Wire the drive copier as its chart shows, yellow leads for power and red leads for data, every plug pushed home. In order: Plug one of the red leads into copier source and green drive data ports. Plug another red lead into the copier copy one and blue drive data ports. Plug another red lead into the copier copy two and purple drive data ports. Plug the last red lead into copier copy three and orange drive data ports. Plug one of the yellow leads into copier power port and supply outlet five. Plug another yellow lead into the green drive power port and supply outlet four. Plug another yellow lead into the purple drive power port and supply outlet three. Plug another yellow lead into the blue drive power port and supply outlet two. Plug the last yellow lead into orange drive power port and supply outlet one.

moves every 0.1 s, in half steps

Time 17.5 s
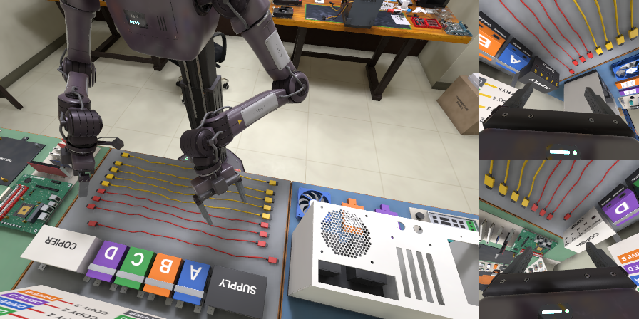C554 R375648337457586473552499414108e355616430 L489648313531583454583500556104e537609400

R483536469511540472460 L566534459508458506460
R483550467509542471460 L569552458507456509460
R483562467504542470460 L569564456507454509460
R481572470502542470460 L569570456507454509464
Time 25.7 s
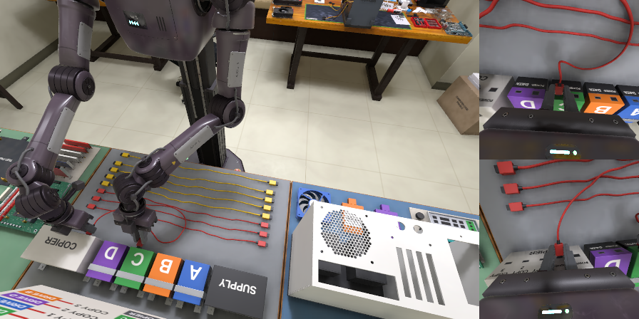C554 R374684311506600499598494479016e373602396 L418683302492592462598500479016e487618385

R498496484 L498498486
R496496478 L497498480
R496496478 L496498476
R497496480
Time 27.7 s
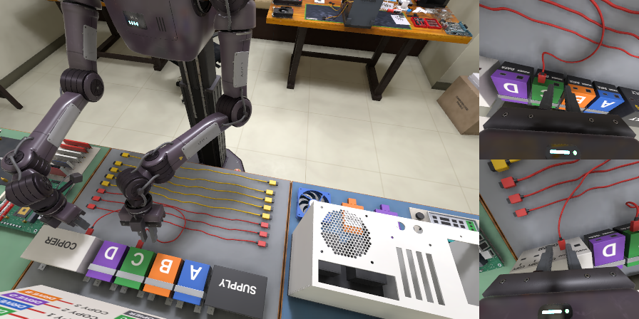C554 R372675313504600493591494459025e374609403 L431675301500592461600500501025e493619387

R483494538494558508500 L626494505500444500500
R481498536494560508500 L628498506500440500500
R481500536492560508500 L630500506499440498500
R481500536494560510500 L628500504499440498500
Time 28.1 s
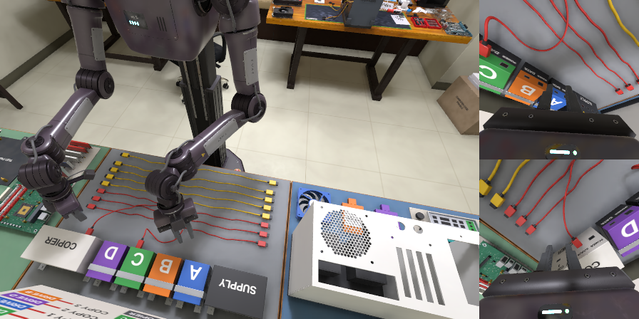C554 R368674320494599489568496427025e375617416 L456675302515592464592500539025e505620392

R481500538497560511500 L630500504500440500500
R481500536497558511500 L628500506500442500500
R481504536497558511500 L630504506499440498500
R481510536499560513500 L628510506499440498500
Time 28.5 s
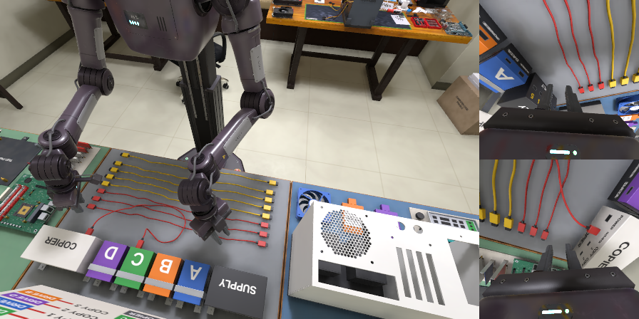C554 R364675329480598493523498403025e371619423 L488675302531592476561501579025e512619395

R481528536501558512500 L626528505500442500500
R480542534501554510500 L616542506500446500500
R483546530502544508500 L595544505501456498500
R489538522502532508500 L569538504499468498500
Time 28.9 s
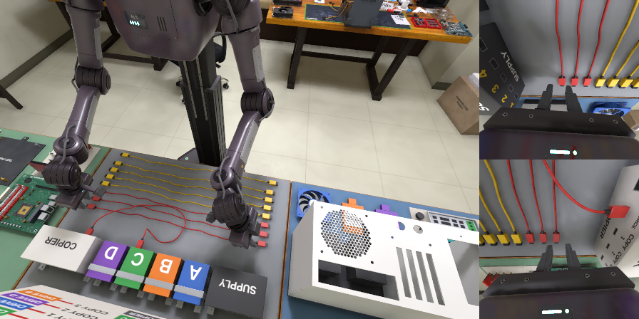C554 R360683335473596503488500401025e369619424 L510683303537592489530500595025e511619395

R495524512501518504500 L538524504499482498500
R498510507500508500500 L516510504500492500500
R499502504500502500500
hold
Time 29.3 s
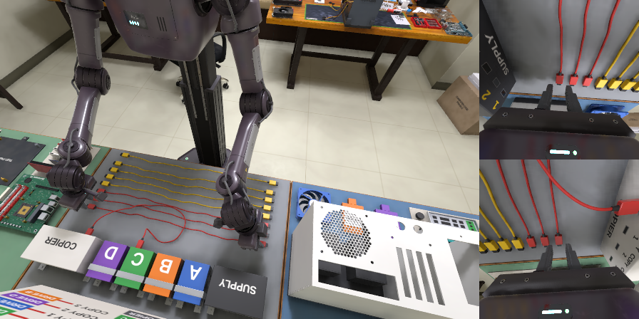C554 R360687337471596506479500402025e369618423 L516687303538592492521500598025e510619394

hold
R498498501
hold
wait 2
R498498501 L499498502
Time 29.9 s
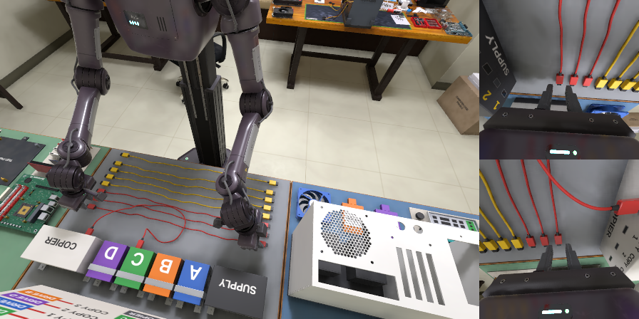C554 R360687336471596506480500402025e369618422 L516687303538592492521500598025e510619394

hold
hold
hold
R499512502 L498510501
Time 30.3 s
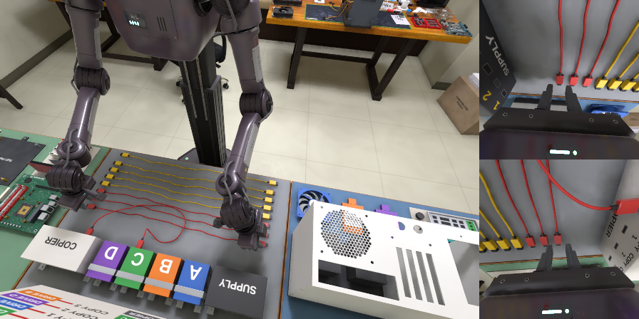C554 R359687336471596506480500402025e369618422 L515687303538592492521500598025e510619394

R499526502500498500500 L498522501
R501532502 L499528502e494500493
R501528502 L499528502e495500495
R501522502 L501522504e492500494
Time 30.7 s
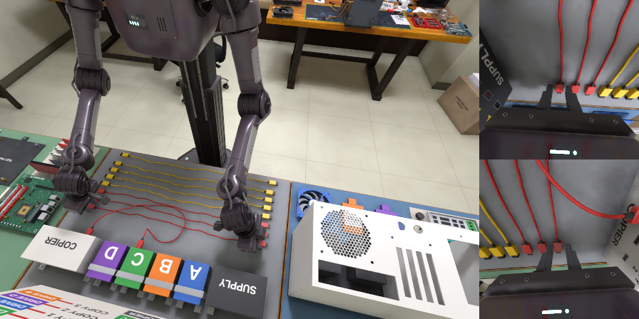C554 R359693336471596506481500402025e370618421 L515693303538592492521500598025e509620393

R501514504498498501475 L499512504498502501475e493500496
L499504504
R499500504500500500500 L499500504500500500500
hold
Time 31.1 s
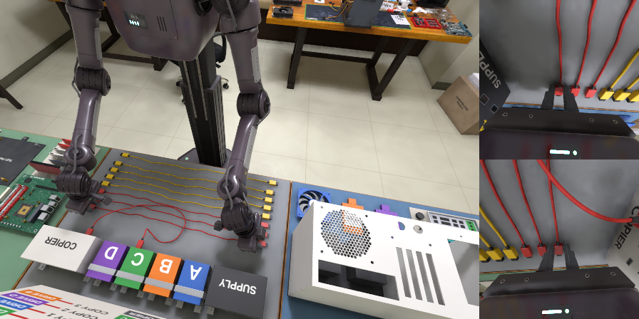C554 R360695336471595506481500402016e370618421 L515695303538592491522500598016e508620393

hold
hold
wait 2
R500480500 L498478501500502500500
R500456500499496498500 L494456502500506500500
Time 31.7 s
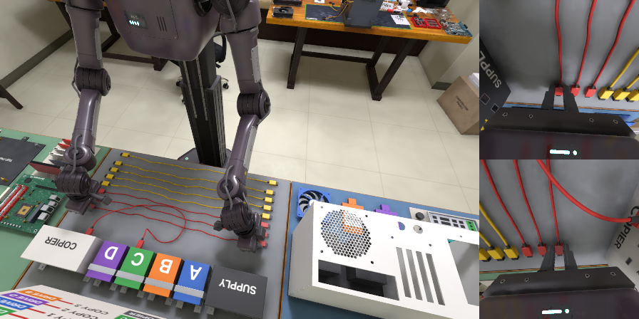C554 R360694336471595506481500402016e370618421 L515693303538592491523500597016e509620394

R501432498499482498500 L480432501500516500500
R504422493500468500500 L463420502500530500500
R505440486501454502500 L446440500500546500500
R508470483501444502500 L435470499500556500500
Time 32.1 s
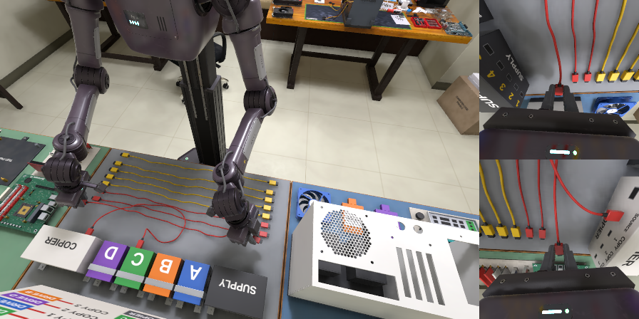C554 R361679334470596498504500400016e367619425 L508679303535592483544500590016e514619398

R509490481500440500500 L429488497500560500500
R509496479499440498500e490496501 L428496495500562500500
R509498481500440500500 L429498497500562500500
R509498481500440500500 L429498499498560501500
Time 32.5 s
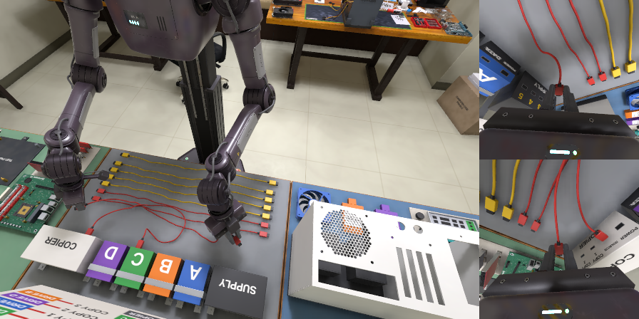C554 R363678329474595486549500413016e364618426 L492678302524592469580499560016e513621403

R511500480499440498500 L429498499498560501500
R509498481499440498500 L431500498501560502500
R510502483500442500500 L433502498501558502500
R508504483500446500500 L437504499500554500500
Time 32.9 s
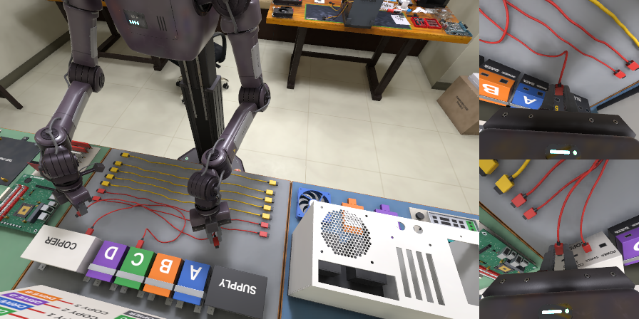C554 R365678325483596476582500443016e362617426 L477678301507592462598500519016e509622405

R507510481500454500500 L445510494500548500500
R505516480500460500500 L452516490501540502500
R504518476500468500500 L461518486501532502500
R499516475498476501500 L468516482500524500500
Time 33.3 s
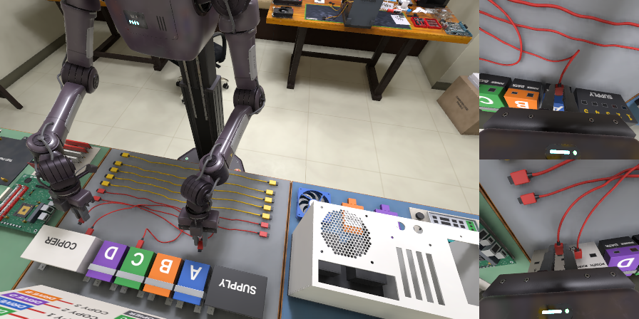C554 R366681321491596472595500469016e360615421 L467681300496592462599500490016e505622403

R500510479498486501500 L479512483500516500500
R498506484500492500500 L488504487498508501500
R499500490 L495500491
R501498496 L499500496500500500500
